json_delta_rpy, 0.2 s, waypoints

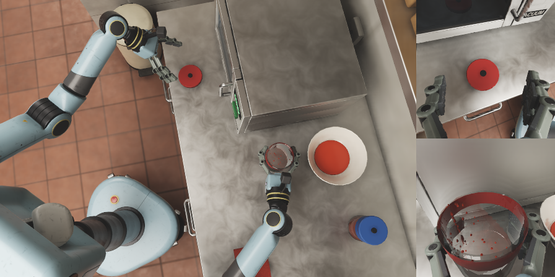R 606 -377 991, 85 46 -26, 48 -88 1, 76. L 656 40 1000, 24 -67 -70, -90 -42 9, 104. Camera 361 -303 1994, 14 12 -98, 56 -83 -2

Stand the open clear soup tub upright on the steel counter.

{"right": {"position": {"x": -11.0, "y": 18.0, "z": -51.7}, "rotation": {"roll": 0.3, "pitch": 0.3, "yaw": 0.7}, "grip": 0.49}, "left": {"position": {"x": 0.1, "y": 0.0, "z": 0.0}}}
